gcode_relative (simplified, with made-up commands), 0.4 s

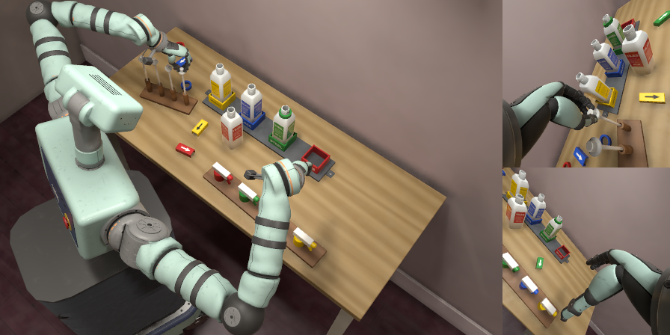R 471 -301 331, 0 0 -100, 91 42 0, 81, tips 13 -10 103, 18 89 104, 3 90 105. L 447 307 189, 0 0 -100, -97 26 0, 6, tips 13 -31 104, 20 -51 105, 5 -49 105. Base. Camera 75 -755 1385, 27 45 -85, 86 -51 0

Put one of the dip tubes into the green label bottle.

T2 G91 G1 X0.0 Y0.5 Z20.4 A0.0 B0.0 C0.0 S0.0
T2 M100 (thumb) 0.1 1.9 0.5
T2 M100 (index) -0.3 1.2 -0.1
